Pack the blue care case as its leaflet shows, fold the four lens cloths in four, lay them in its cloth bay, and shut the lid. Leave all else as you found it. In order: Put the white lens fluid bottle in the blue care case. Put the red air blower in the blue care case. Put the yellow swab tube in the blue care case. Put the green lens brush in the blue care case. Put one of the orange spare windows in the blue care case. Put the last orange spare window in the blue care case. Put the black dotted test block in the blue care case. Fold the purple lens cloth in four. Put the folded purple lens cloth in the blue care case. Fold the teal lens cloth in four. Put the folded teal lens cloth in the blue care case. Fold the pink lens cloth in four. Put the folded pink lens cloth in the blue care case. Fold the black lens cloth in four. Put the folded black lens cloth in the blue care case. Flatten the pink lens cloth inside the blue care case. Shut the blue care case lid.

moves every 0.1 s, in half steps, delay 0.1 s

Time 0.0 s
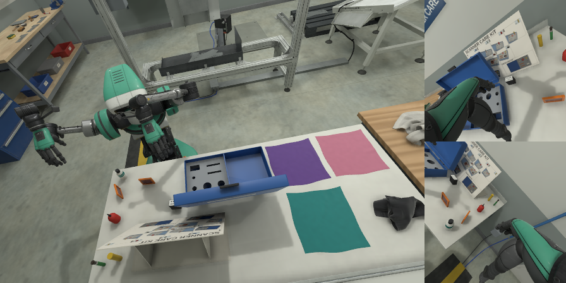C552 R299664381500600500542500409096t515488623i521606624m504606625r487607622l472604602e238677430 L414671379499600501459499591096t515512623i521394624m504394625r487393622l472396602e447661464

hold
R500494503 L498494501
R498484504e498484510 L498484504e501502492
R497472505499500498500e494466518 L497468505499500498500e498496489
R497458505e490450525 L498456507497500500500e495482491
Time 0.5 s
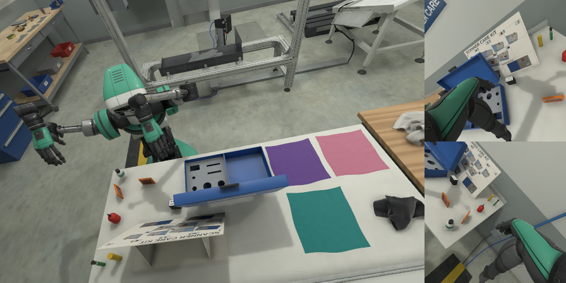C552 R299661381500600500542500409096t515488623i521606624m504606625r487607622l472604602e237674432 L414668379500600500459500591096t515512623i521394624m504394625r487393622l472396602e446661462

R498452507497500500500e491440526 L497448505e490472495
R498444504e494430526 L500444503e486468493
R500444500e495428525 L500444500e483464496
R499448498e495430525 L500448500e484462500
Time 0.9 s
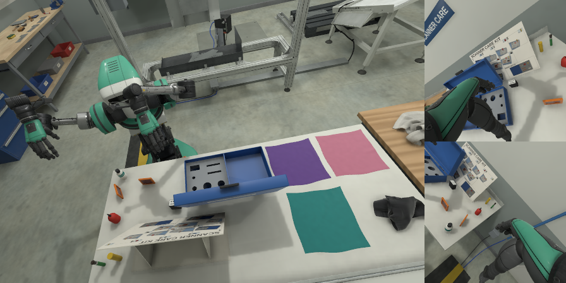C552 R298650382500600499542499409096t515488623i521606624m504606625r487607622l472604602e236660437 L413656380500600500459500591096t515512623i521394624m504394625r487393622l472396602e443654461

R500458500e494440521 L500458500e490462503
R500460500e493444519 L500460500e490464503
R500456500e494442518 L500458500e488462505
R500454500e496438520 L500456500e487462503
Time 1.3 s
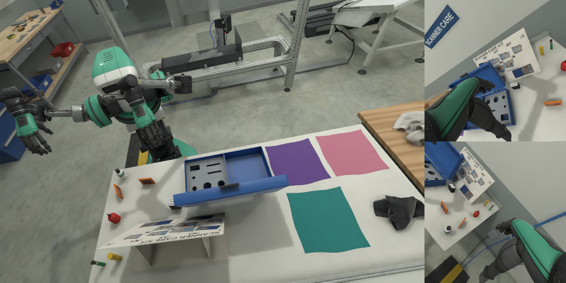C552 R298641382500600499542499409096t515488623i521606624m504606625r487607622l472604602e235647442 L413647380500600500459500591096t515512623i521394624m504394625r487393622l472396602e441646462

R500454500e496438520 L500456500e487462503
R500456500e497438518 L500456500e487460503
R500456500e499440517 L502456499e487462503
R500458497e499442514 L502458499e486464502
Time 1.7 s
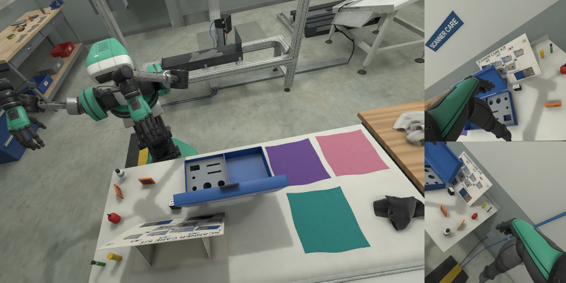C552 R299632382500600499542499409096t515488623i521606624m504606625r487607622l472604602e234634446 L413638380500600500459500591096t515512623i521394624m504394625r487393622l472396602e438638463

R500458497e499442514 L499460498e486464502
R502458499e499442514 L500458497e486462502
R502458499e499442514 L502458499e486464502
R502458499500500500500e500442513 L502458499e484466500
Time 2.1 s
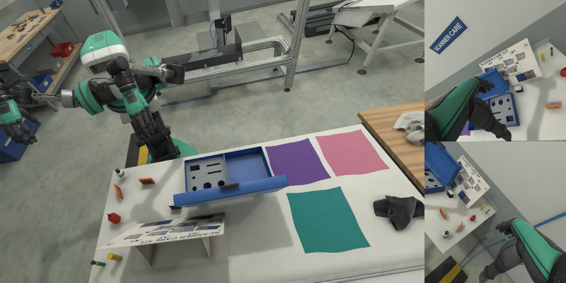C552 R299623381500600499542499409096t515488623i521606624m504606625r487607622l472604602e234622449 L413629379500600500459500591096t515512623i521394624m504394625r487393622l472396602e435631463

R502458499e500442513 L502462499e484468500
R500462497e499446511 L500464497e486470499
R500468497e498450510 L500470497501500502500e487474498
R500480497501500502500e498462507 L500480497e489484496
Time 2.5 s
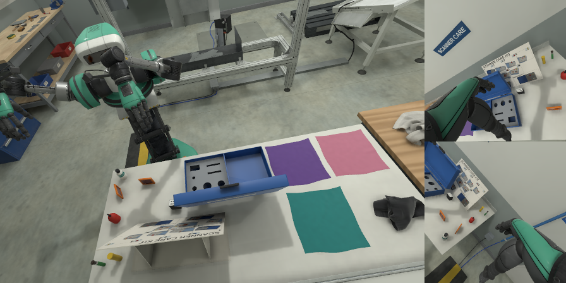C552 R299615381500600500542500409096t515488623i521606624m504606625r487607622l472604602e234611451 L413622379499600500459500591096t515512623i521394624m504394625r487393622l472396602e432624463

Re500480503 Le492500494
L502502499
R502498499
hold
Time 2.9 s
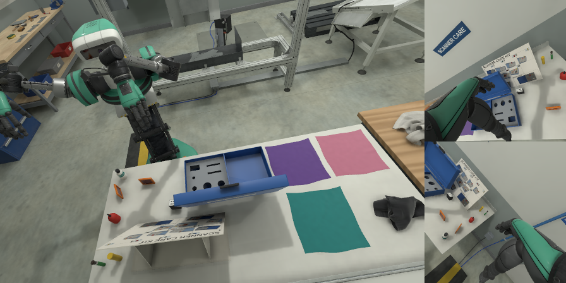C552 R299615380499600500542501409096t515488623i521606624m504606625r487607622l472604602e234608451 L414622379499600501459499591096t515512623i521394624m504394625r487393622l472396602e431625462

hold
R504506502499502498500t500501501i500499501m500498500r500498500l500499501 L508502512
R510516502t500507501i500493501m500493500r500493500l500495503 L518510521
R518528500500504500500t500511501i500488501m500488500r500488500l500492504 L530518532
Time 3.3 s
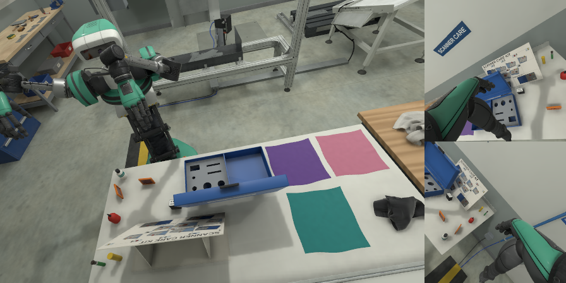C552 R300616381500600500541500409096t515491624i521602625m504604625r488604622l472603603e234609451 L415623381499600500459500591096t515512623i521394624m504394625r487393622l472396602e434626463

R526534499500504500500t500515501i500486501m500488500r500488500l501492504 L540524540
R533544498500506500500t500513500i500488500m500488500r500488500l501492504 L550532549
R536552498500508500500t500508500i500495500m500493500r500494500l500494503 L555538555e568530558
R537558500500508500500t500510500i500495500m500496500r500493500l500492502 L558542561e569528565
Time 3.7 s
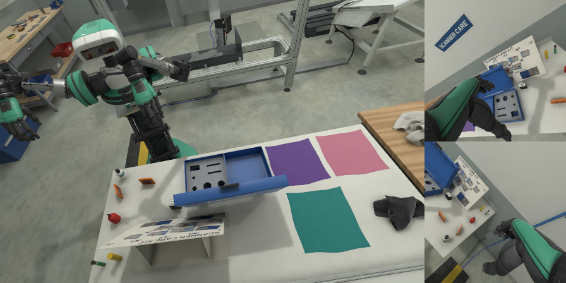C552 R306625380500600500537500407066t515507624i521587626m504589625r488589622l472592608e234609450 L425629390499600500459500591096t515512623i521394624m504394625r487393622l472396602e445634471

R537558500500508500500t500503500i500499500m500498500r500498500l500495501 L560542564e562532566
R537562500500506500500t500503500i500499500r500496500l500497500 L562548566e556544568
R539554496499506498500t501515499i500493500m500495500l499501499 L562538563
R538560499499508498500t500499500i500499500m500498500l499505499 L560544564
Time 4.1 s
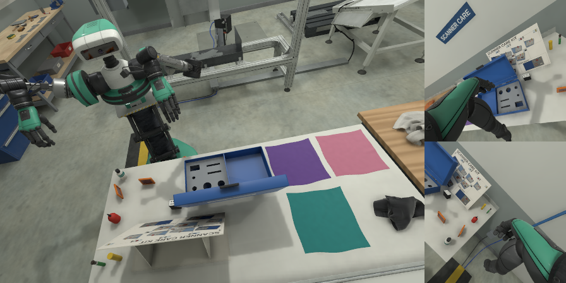C552 R314638380500600500533500405055t515514624i521584626m504586625r488584622l473583611e236608448 L437638403499600500459500591096t515512623i521394624m504394625r487393622l472396602e457641486

R538560499500508500500t500502500i500498500m500497500l499503498 L559542563502500499500
R538558499500508500500t499492500i500502500m500499500l499503499 L560542564
R538558499500508500500 L562542563
R538558499499508498500 L562544563
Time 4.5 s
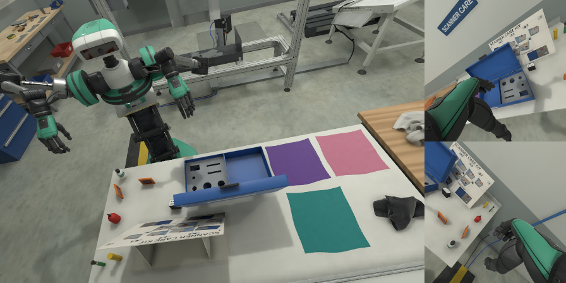C552 R321650380500600501527501404056t515512624i521583626m504583625r488584622l473583611e240604446 L449647416500600500459500591096t515512623i521394624m504394625r487393622l472396602e464648503

R538560499499508498500 L560544564
R538560499499506498500 L560544564
R538560499499506498500 L560542564
R538558499499508498500 L562542563
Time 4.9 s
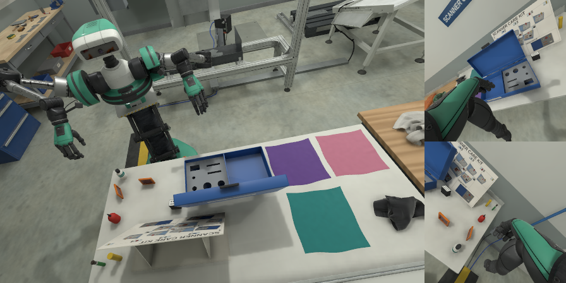C552 R329663379500600500522500402058t515511624i521584626m504583625r488584622l473583611e248599441 L461656429500600500459500591096t515512623i521394624m504394625r487393622l472396602e466650524

R538558499500508500500e547490462 L562542563
R538560499500508500500e542504453 L560544564
R537560497500508500500e537516447 L559544563
R534560497499508498500e532524446 L559544563
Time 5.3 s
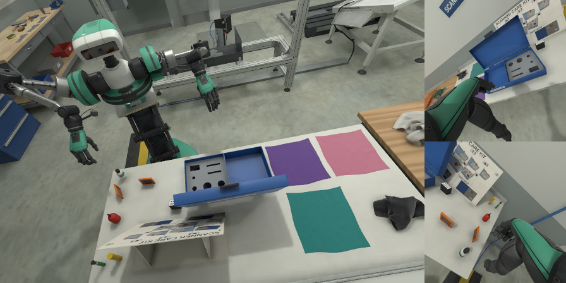C552 R337675379500600500516500401058t515511624i521584626m504583625r488584622l473583611e257598432 L474665442500600500459500591096t515512623i521394624m504394625r487393622l472396602e463643545

R531562497499506498500e531532447 L559544563
R524564498499504498500e526536454 L559542563
R518564500500504500500e519540457 L557542560
R511558501e515534466 L553538555
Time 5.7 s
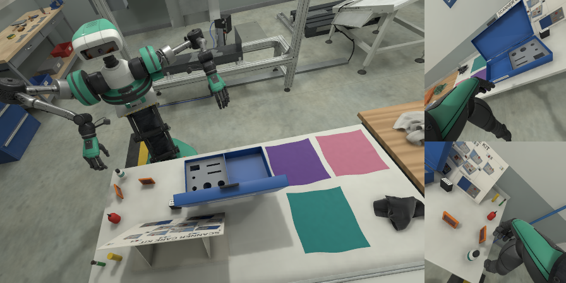C552 R343688379500600500513500401058t515511624i521584626m504583625r488584622l473583611e263605422 L485674455500600500459500591096t515512623i521394624m504394625r487393622l472396602e455634559

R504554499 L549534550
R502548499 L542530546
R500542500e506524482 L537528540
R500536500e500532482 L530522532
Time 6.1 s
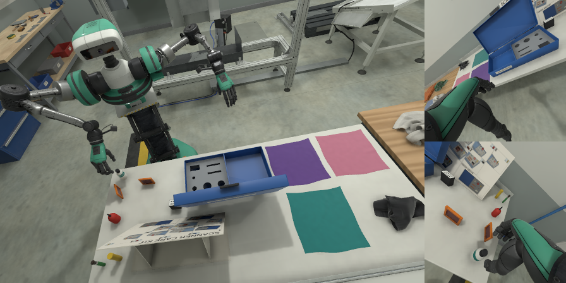C552 R343698379500600500512500401058t515511624i521584626m504583625r488584622l473583611e266610418 L494681465500600500459500591096t515512623i521394624m504394625r487393622l472396602e451631564

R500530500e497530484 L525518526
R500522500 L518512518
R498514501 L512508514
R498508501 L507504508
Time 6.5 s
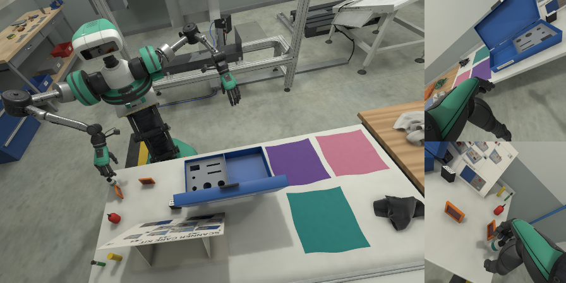C552 R343703379500600500512500401058t515511624i521584626m504583625r488584622l473583611e266614415 L499684469500600500459500591096t515512623i521394624m504394625r487393622l472396602e450630565

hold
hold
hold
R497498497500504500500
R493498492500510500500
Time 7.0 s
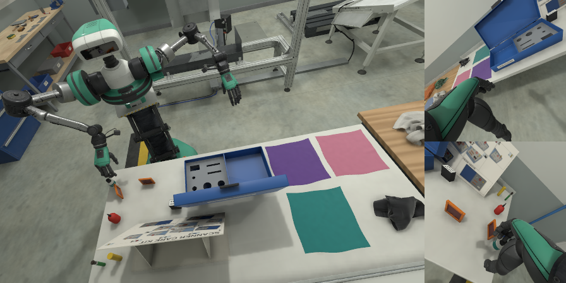C552 R343704379500600500511500401058t515511624i521584626m504583625r488584622l473583611e266614415 L499684469500600500459500591096t515512623i521394624m504394625r487393622l472396602e450630565

R491496487500516500500
R490496485500522500500
R487496482500526500500
R487498482500526500500
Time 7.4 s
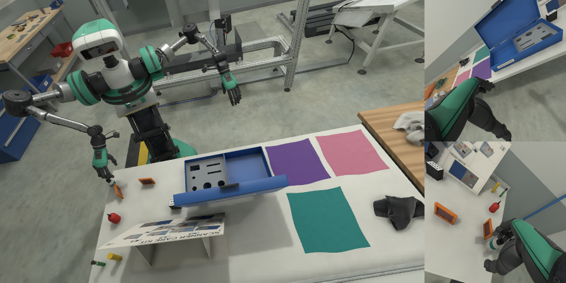C552 R341703375500600500497500400058t515511624i521584626m504583625r488584622l473583611e268613415 L499684469500600500459500591096t515512623i521394624m504394625r487393622l472396602e450630565

R487496482500526500500
R487496482500526500500
R487496482500526500500
R487498482500524500500
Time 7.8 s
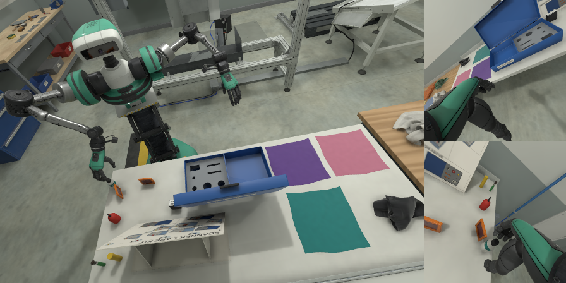C552 R338703372501600500478500402058t515511624i521584626m504583625r488584622l473583611e270613414 L499684469500600500459500591096t515512623i521394624m504394625r487393622l472396602e450630565

R487496482500524500500e510506494
R487496482500526500500
R486496483498524501500
R487498485498522501500
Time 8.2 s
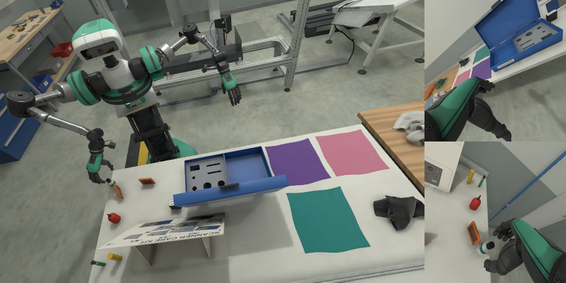C552 R336702368500600500462500408058t515511624i521584626m504583625r488584622l473583611e273614413 L499684469500600500459500591096t515512623i521394624m504394625r487393622l472396602e450630565

R491502487500516500500
R495506491500512500500
R496512495
R499516498
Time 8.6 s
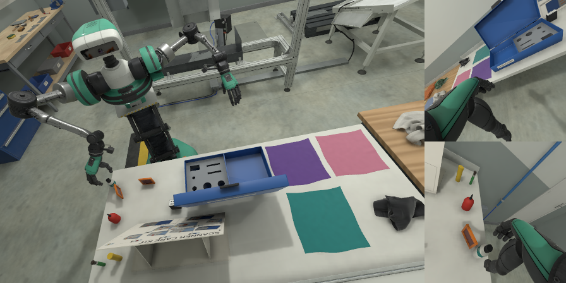C552 R334703366500600500453500412058t515511624i521584626m504583625r488584622l473583611e275614412 L499684469500600500459500591096t515512623i521394624m504394625r487393622l472396602e450630565

hold
hold
hold
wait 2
R500512500
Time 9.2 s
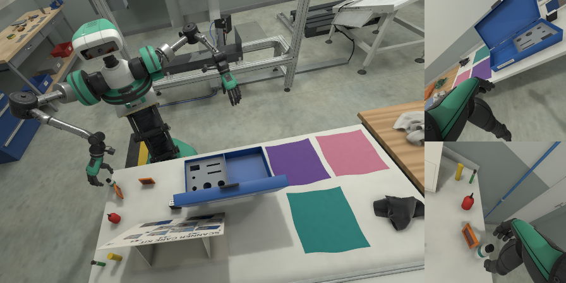C552 R334705366500600500454500411058t515511624i521584626m504583625r488584622l473583611e275615412 L499684469500600500459500591096t515512623i521394624m504394625r487393622l472396602e450630565

R500526500
R497538500
R497540500
R500540500
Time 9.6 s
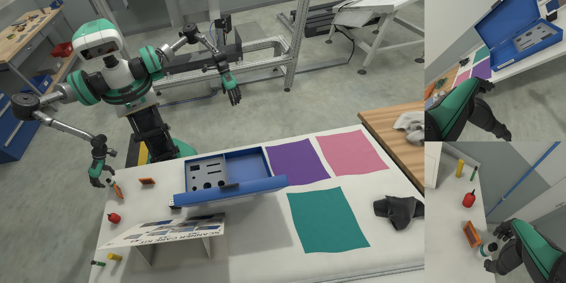C552 R334712366500600500453500411058t515511624i521584626m504583625r488584622l473583611e277617410 L499684469500600500459500591096t515512623i521394624m504394625r487393622l472396602e450630565

R500536500e509522489
R500528500
R498520501
hold
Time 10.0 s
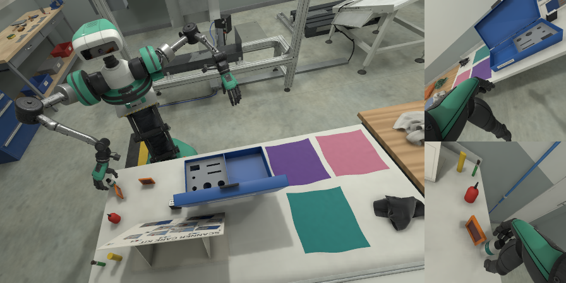C552 R334717366500600500453500412058t515511624i521584626m504583625r488584622l473583611e279620408 L499684469500600500459500591096t515512623i521394624m504394625r487393622l472396602e450630565

hold
R500500500
hold
Rt500503500i500498500m500497500r500497500l500505498
Rt500509500i500493500m500492500r500492500l500499498
Rt500512500i500489500m500488500r500488500l499496498
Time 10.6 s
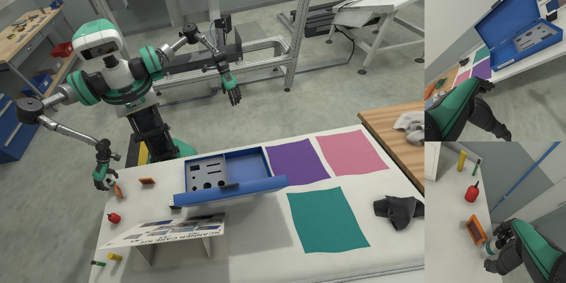C552 R334718366500600500453500412055t515512624i521582626m504582625r488582622l473584611e279621408 L499684469500600500459500591096t515512623i521394624m504394625r487393622l472396602e450630565

Rt500511500i500488500m500488500r500488500l499494499
Rt500501500i500498500m500499500r500494500l499492499
Rt501506499i500496499m500499499r500496500l500491500
Rt500502500i500496500m500497500l500497500
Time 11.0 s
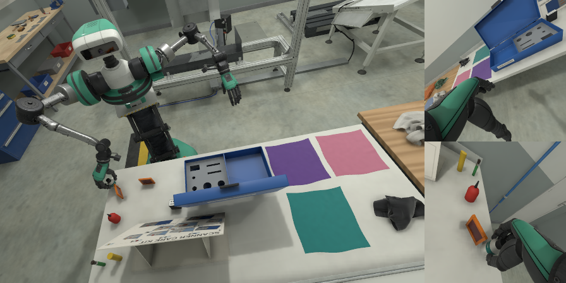C552 R334718366500600500453500412035t515522624i521572626m504572625r488570622l472575609e279621408 L499684469500600500459500591096t515512623i521394624m504394625r487393622l472396602e450630565

Rt500503500i500495500l500497500
Ri500499500m500501500r500497500l500496500
Rt501507498i500498499m500501499
Rt501513497i500495498m500499499
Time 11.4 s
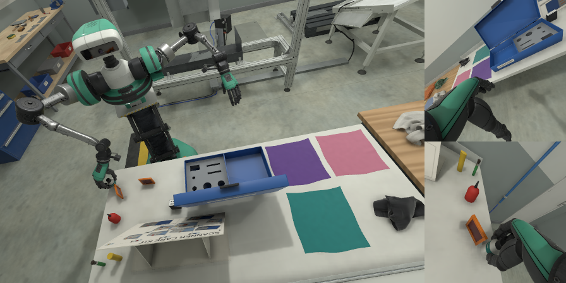C552 R334718366500600500453500412030t515524624i521569626m504570625r488567622l472569609e279621408 L499684469500600500459500591096t515512623i521394624m504394625r487393622l472396602e450630565

Rt501510498
Rt500507499m500497500r500499500l500498500
hold
Ri499494499m500497499r500498500
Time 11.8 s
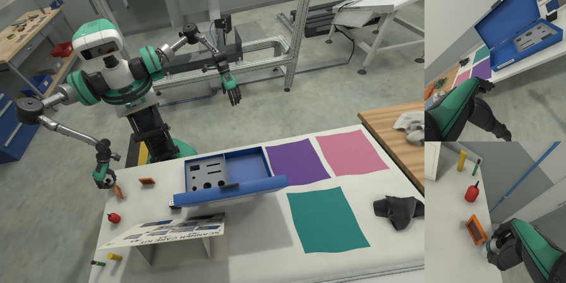C552 R334718366500600500453500412028t515527624i521569625m504570625r488565622l472567609e279621408 L499684469500600500459500591096t515512623i521394624m504394625r487393622l472396602e450630565

Rt501508498m500497499l500499500
hold
hold
R500490500
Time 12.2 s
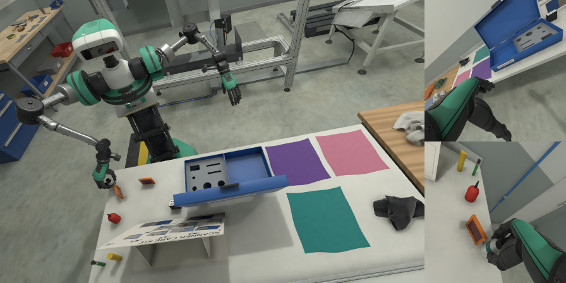C552 R334718366500600500453500412027t515527624i521569625m504569625r488564622l472566609e279621408 L499684469500600500459500591096t515512623i521394624m504394625r487393622l472396602e450630565

R500478500t501509498i500493499
R500460500m500497499
R500448500t500510498
R498434501i500493498m500496499
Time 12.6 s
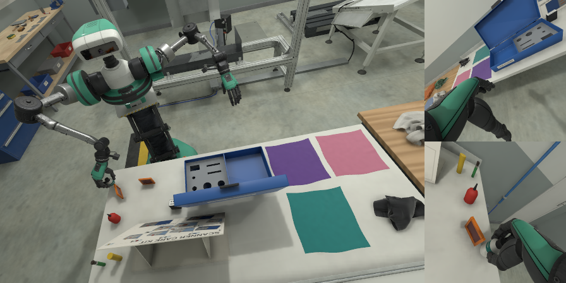C552 R334713366500600500454500411027t515527624i521569626m504569625r488564622l472566609e277617410 L499684469500600500459500591096t515512623i521394624m504394625r487393622l472396602e450630565

R498424501500502500500t501511497i500492498e474472519
R500416500r500499500l501499500e474474519
R500416500e477476520
R501420502t501510498e473490515
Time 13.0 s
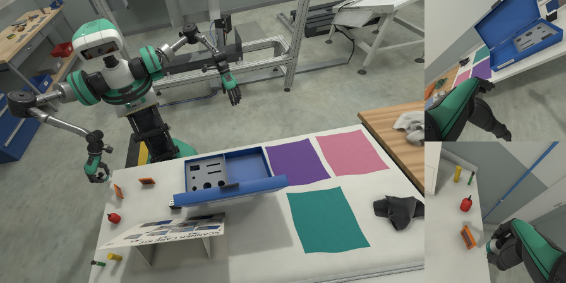C552 R334697366500600500453500412027t515527624i521568625m504569625r488563622l472565609e272612414 L499684469500600500459500591096t515512623i521394624m504394625r487393622l472396602e450630565

R500428503e475498511
R498436501e481494511
R499444498
R500454500i499493499
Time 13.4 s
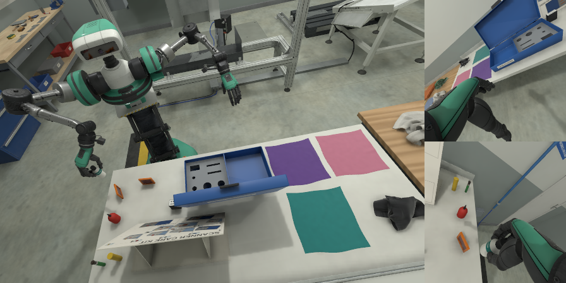C552 R334683366500600500453500412027t515526624i521568625m504569625r488563622l473565609e268610417 L499684469500600500459500591096t515512623i521394624m504394625r487393622l472396602e450631565

R500462500t500509498i499494499
R500478500
R500492500t500508499m501497500
Rt500507499i500495499
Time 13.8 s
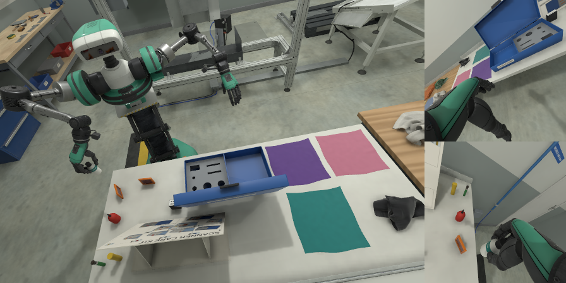C552 R334677366500600499453500412027t515526624i521568626m504569625r488563622l473565609e268609418 L499684469500600500459500591096t515512623i521394624m504394625r487393622l472396602e450631565

Rm500498500
Rt500504499i500497499
Rt500503499m500499499e505484506
Rt500502499i500498499e514466517
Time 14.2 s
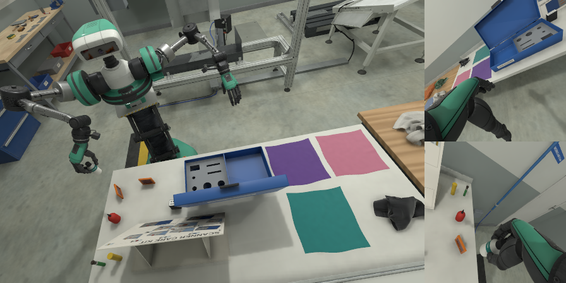C552 R334677366500600500453500412028t515526624i521568626m504569626r488563622l473565609e268608418 L499684469500600500459500591096t515512623i521394624m504394625r487393622l472396602e450630565

R500496500i500498500e520456523
Rt501506499i500497500e524456524
R494496502500496500500t501511498i500494499m500497499e508468522
R485502507500492500500t501512497i500493498e487486516
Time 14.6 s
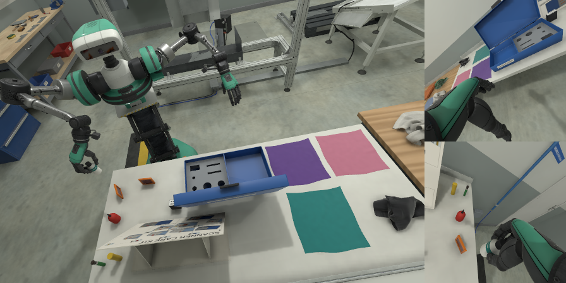C552 R334677366500600500453500412028t515525624i521568626m504569625r488563622l473565609e272600423 L499684469500600500459500591096t515512623i521394624m504394625r487393622l472396602e450630565

R474506512500486500500t501510498
R465508517500480500500t501509498l500499500
R459510522500474500500i499494499
R453510525500472500500t501508498
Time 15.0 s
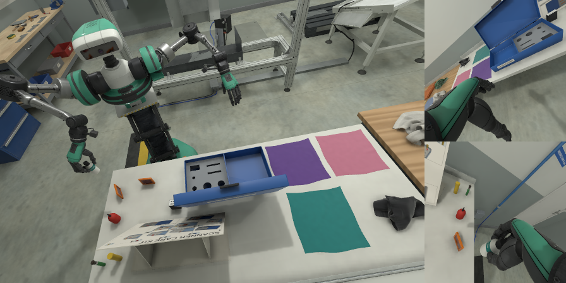C552 R329678369500600500464500407027t515526624i521568625m504569625r488563622l473564609e262601426 L499684469500600500459500591096t515512623i521394624m504394625r487393622l472396602e450630565

R451512526500470500500
R450512527501470502500
R450514527501470502500t500507499i500495499
R450512527501470502500
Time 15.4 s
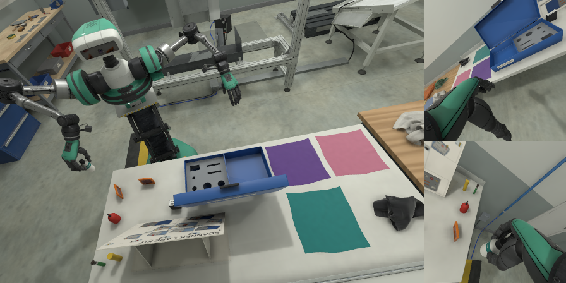C552 R319680374500600500484500401027t515526624i521568626m504569625r488563622l473564609e244610433 L499684469500600500459500591096t515512623i521394624m504394625r487393622l472396602e450630565

R457512524500474500500e424590537
R469508519500482500500t500506499m500498500e441588527
R469506513501486502500t500505499i500496499e458576525
R474506512501488502500t500504499e467566526
